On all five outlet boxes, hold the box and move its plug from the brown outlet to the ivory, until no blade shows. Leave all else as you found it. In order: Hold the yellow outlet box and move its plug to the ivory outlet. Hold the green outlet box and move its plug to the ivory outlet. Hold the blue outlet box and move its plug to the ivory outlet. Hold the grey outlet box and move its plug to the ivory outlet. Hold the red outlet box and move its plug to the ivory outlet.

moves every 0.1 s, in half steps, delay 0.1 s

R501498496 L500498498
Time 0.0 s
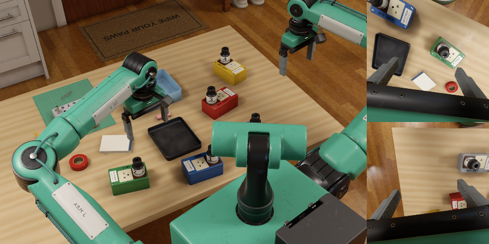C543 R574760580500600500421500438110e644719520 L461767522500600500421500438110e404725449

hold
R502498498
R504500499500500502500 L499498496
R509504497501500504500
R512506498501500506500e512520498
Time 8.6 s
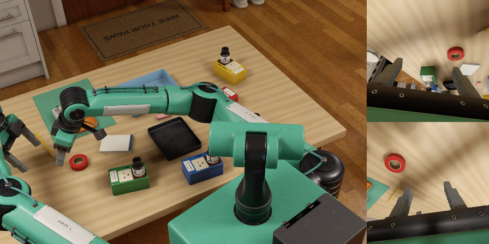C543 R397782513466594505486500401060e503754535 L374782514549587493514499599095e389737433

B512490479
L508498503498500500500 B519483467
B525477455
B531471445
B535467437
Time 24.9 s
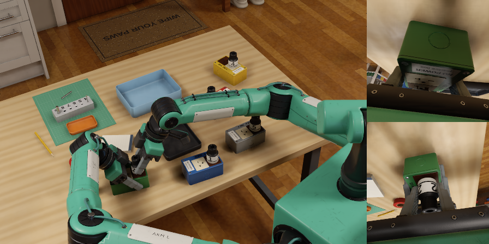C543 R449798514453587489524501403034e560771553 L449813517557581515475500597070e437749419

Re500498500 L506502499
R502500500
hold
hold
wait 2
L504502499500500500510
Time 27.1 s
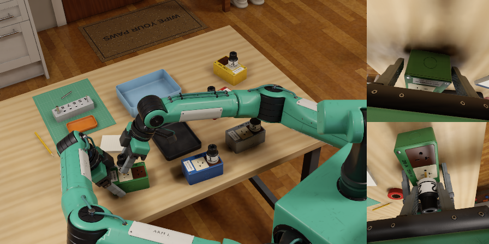C543 R439795511452587488525501403034e552767546 L435813513548587512476500597090e437746419

L502498500500500500460
L504498499500500500490
L504498499500500500490
L502498500500500500490
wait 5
R500498500 L504498499
R500502500
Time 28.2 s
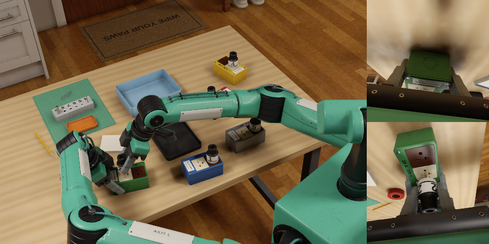C543 R439795511452587488525501403034e552767546 L435813513549587512476500597070e437746419

R500506500
R502512500
R502520500
R504530501
R500536500
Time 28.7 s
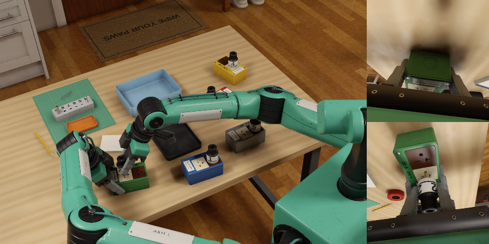C543 R439797511453587488525500403034e552768546 L435813513549587512475500597070e437746419

R500536500
R500538502500500498500
R500542502e499514496
R500540502
hold
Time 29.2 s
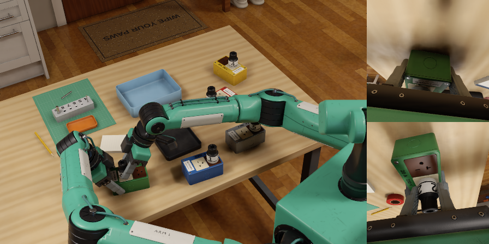C543 R439802511451586488525500403034e553771546 L435813513549587512475500597070e437747419

R500534502
hold
R500532502
R500518502
R500504502501500494510 L502496500500502500518
R500500500
hold
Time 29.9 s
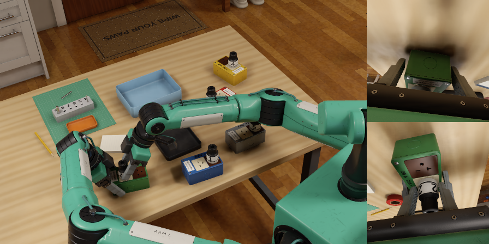C543 R438802512452587488525500403044e553770546 L435813513549586512476500597088e437747419

hold
R506492499502500500508 L504492499500500502507
R506480501 L498474498
R510464504 L492446497
R514442502 L485410495
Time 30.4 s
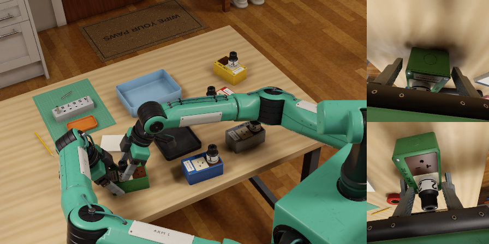C543 R439800512453587489525501403052e552769546 L435809513548587512476500597095e437745419

R522426503500500500533 L485388495500498500465
R545426511 L508390499500498502500
R574440520500498500500e547480548 L538408504499498504500e510450500
R601462526498494502500e572496566 L573444514499496506500
R619486531498494502500 L598476518497494508500
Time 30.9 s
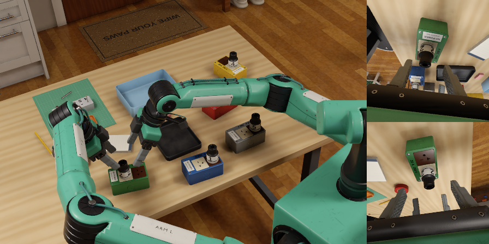C543 R450783515452587488526501403085e558762552 L437784513546588513474500597060e439734417

R624500534500494500500 L608496519497494508500
R624502532500494500500 L610498520499494506500
R623502530498494500500 L611498518499494506500
R625502530498494498500 L611498516497494508500
R626500532500492498500e611512542 L613496516497494508500
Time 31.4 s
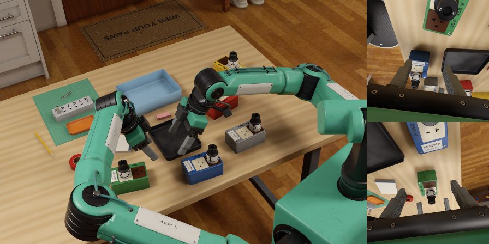C543 R482783523452587485531501405085e584767570 L466783518539591513469500595060e441726417

R626504532500492500500e618512535 L611496516499494506500e525464536
R622506532498494500500e621514528 L611498516499494506500e528464543
R617514529498494498500 L605500515497494506500
R588536522 L577508510497496506500
R553558513 L546514505
